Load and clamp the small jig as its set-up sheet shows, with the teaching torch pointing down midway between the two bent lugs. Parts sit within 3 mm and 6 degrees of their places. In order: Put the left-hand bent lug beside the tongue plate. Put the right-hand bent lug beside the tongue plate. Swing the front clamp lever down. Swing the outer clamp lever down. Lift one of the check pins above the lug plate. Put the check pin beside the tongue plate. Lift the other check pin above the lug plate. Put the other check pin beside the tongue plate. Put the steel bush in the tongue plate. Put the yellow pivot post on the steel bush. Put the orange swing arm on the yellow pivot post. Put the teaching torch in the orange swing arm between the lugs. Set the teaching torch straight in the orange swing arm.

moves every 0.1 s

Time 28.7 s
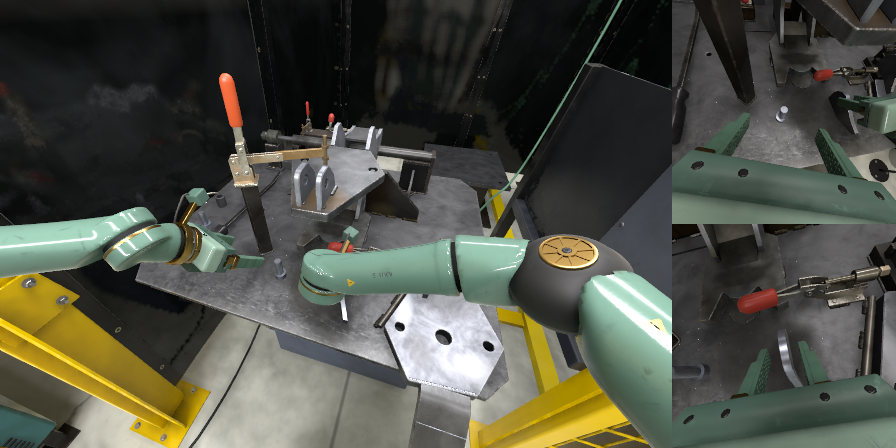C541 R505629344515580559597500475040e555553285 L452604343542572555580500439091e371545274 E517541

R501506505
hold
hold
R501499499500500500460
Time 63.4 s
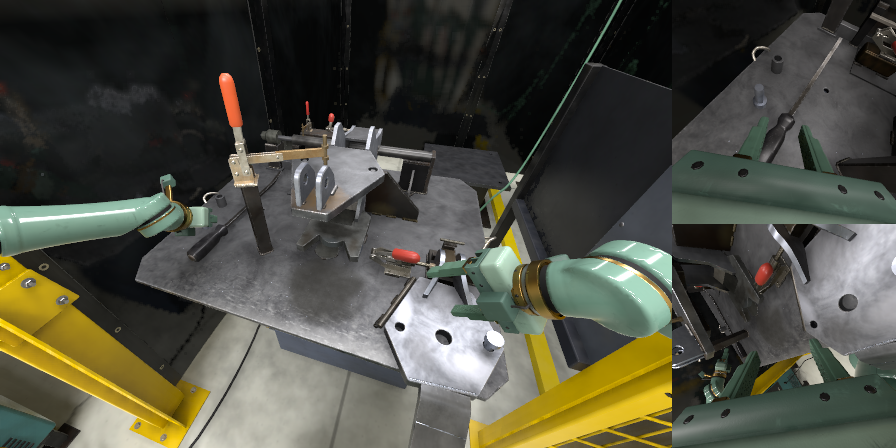C541 R546596312452574547551567446069e628554240 L405619388494568573600501508043e380549289 E517541

R473488512486516519500 L460505523502484500500e511504514
R473488512486516519500e488508519 L473504515502489500500
R474489512487516519500e488510517 L485501508501493501500
R474489511487516520500e487513515 L494500503
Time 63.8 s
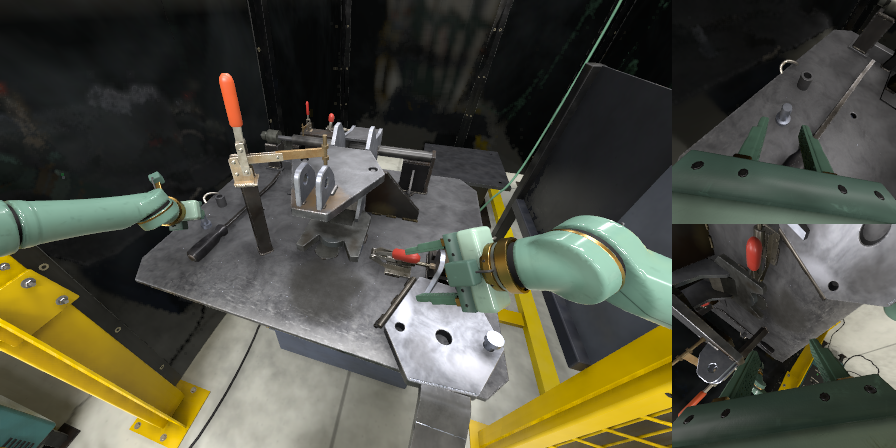C541 R534591318442568544515562423069e623558249 L395620394483566573597500523043e383550293 E517541

R474490511486516520500 L498500501500499500500
R474490512486515519500 L499500500
R478491511489513516500 L499500500
R484493508492510512500
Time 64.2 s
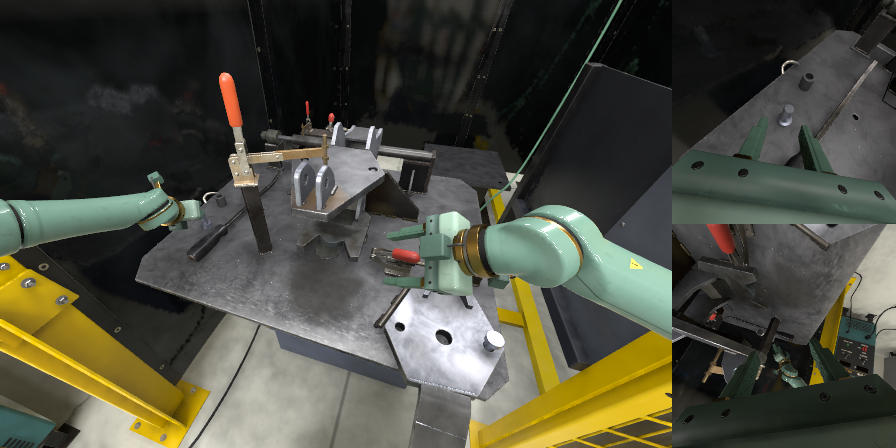C541 R524587323435561545483546413069e616565255 L394621394483567573597500523043e383551294 E517541

R491495504495506507500
R496497501498502503500
R498499500500501501500
hold
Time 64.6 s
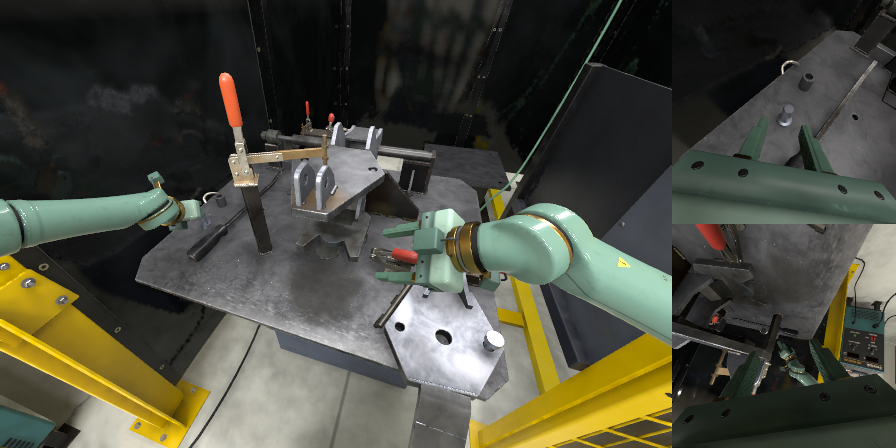C541 R522586324434559546477542412069e614567256 L394621394483567573597500523043e383551294 E517541

hold
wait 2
L501505506
L501512513501499500500
L501514517
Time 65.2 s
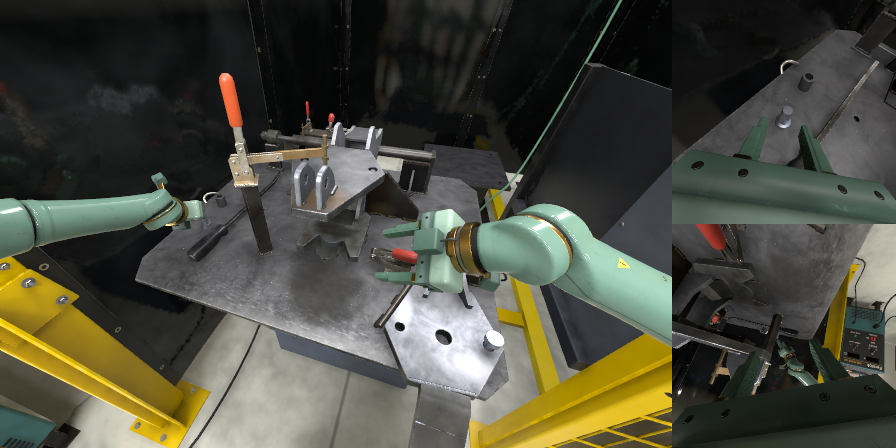C541 R522586324434559546477542412069e614567257 L394623397482566573597500524043e386552297 E517541

R500499500 L499514517
L498513516
L497513515
L497511513
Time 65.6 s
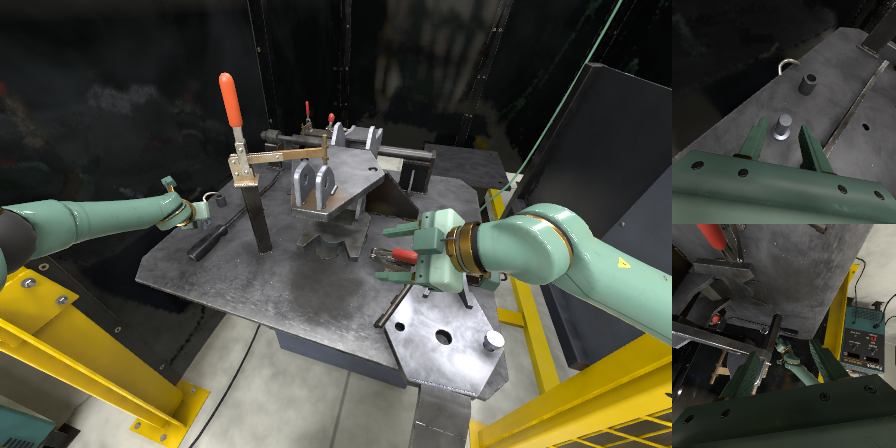C541 R522586324434559546477543412069e614567257 L393630405482566573597500524043e394557303 E517541

L498509511
L498505506
L499501502
hold
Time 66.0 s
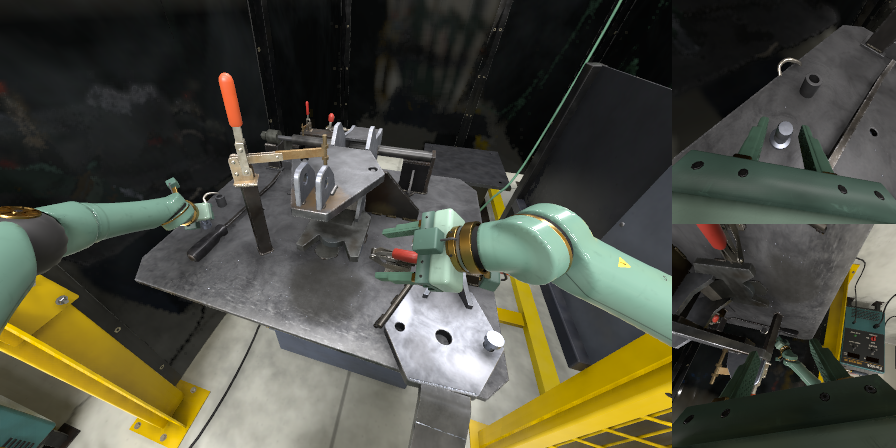C541 R522586324434559546477542412069e614567256 L393633408482566573597500524043e398560305 E517541

L500499499500500500460
L500499499500500500460
L500499500500500500469
hold
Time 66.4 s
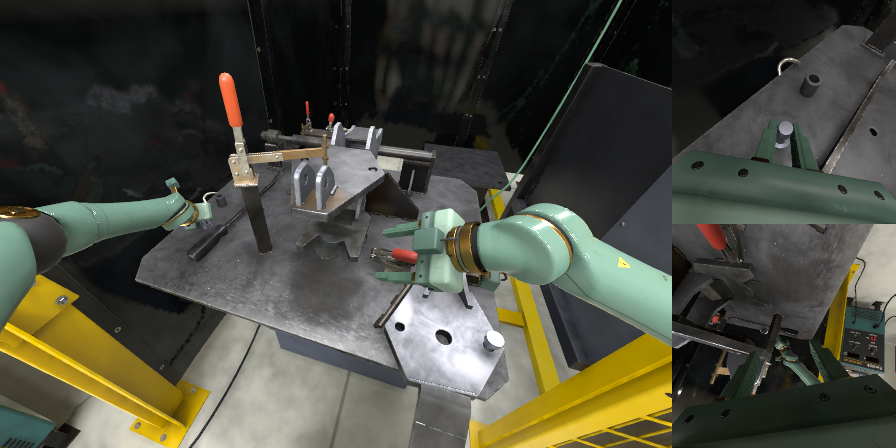C541 R522586324434559546477542412069e614567257 L393633408482566573597500524019e398560305 E517541

hold
hold
L501487497
L502476495
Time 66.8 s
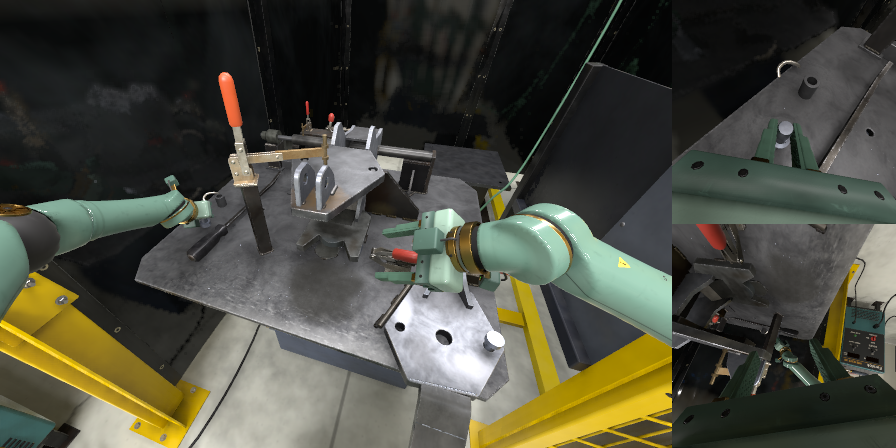C542 R522586324434559546477542412069e614567256 L393629407482566573597500524019e397559304 E517541

L505471490499500499500
L510471485498499497500
L517477477496498493500
L525483469495497490500
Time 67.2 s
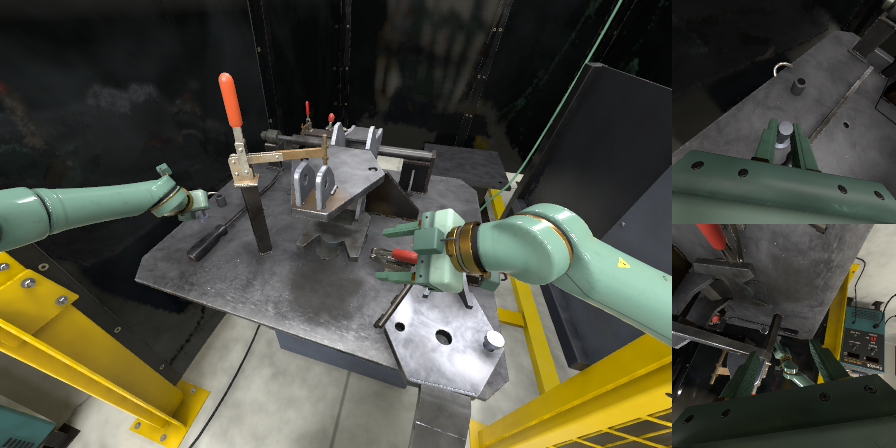C541 R522586324434559546477542412069e614567256 L399619399485570569596494526019e388551299 E517541

L534488460493495487500e482486483
L541492453492494484500e483488482
L545493450491494483500
L546493451491494483500
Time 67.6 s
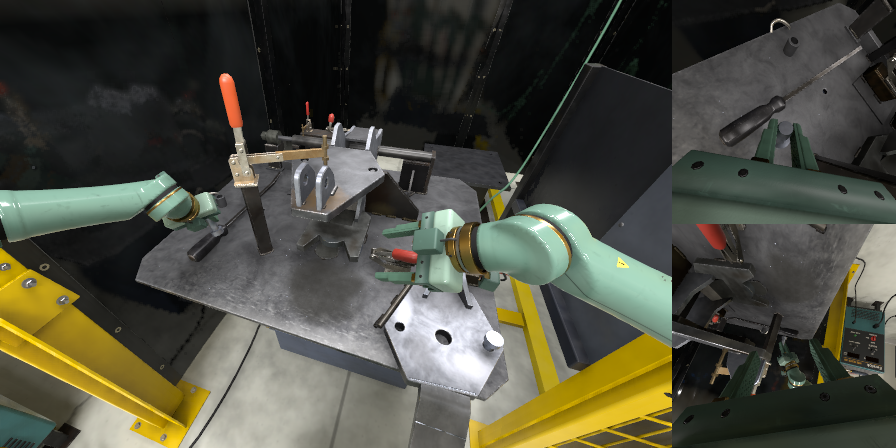C541 R522586324434559546477542412069e614567257 L417615380497580560590476536019e381547291 E517541

L549492453490494482500
L551491454490494481500
L553489457490494481500
L554488459490493481500
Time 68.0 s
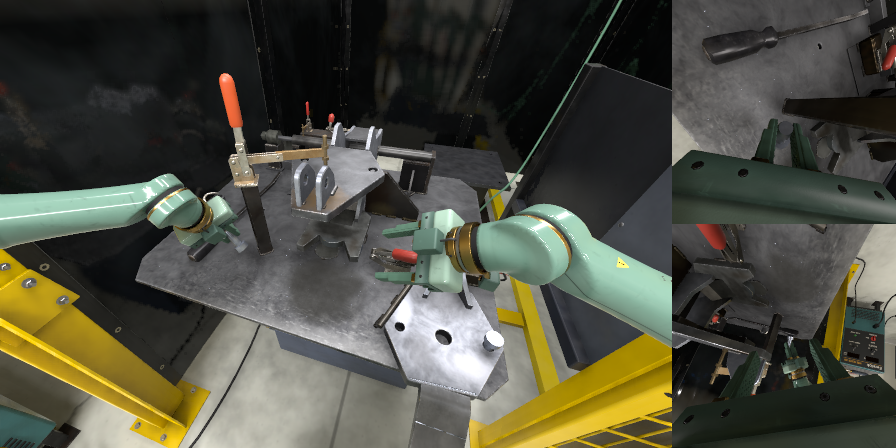C541 R522586324434559546477542412069e614567257 L439611361515586549577459549019e378546287 E517541

L556487461490493481500e504496506
L558485464489493480500
L560484468489494480500
L562485471489494480500
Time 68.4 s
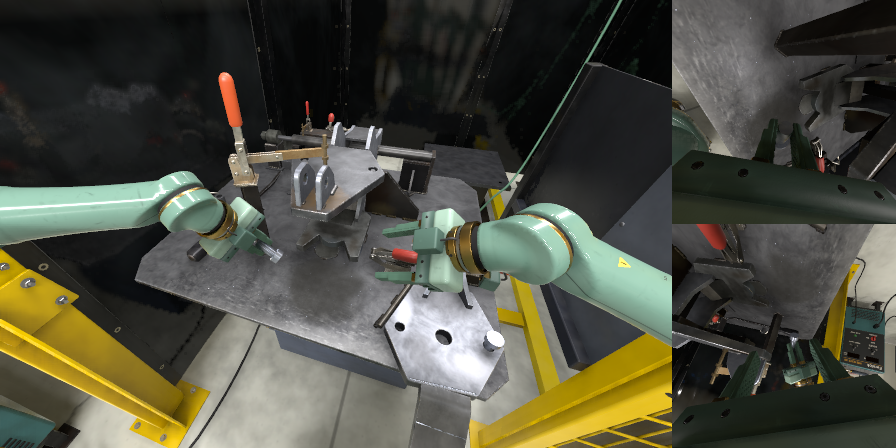C541 R522586324434559546477543412069e614567257 L464605346535585538557448563019e381545291 E517541

L564484475489493478500
L564484478489494478500e520505521
L563484481489494478500e524506522
L559484484490495480500e523510520
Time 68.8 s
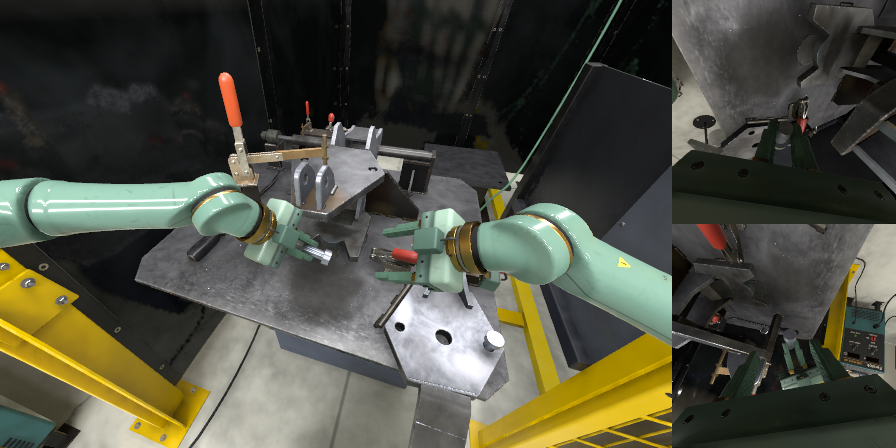C541 R522586324434559546477543412069e614567256 L491598338557576530533445577019e389547300 E517541

L545487487493496484500e520509515
L529492492495497489500e513508509
L515495495
L507497498499500497500
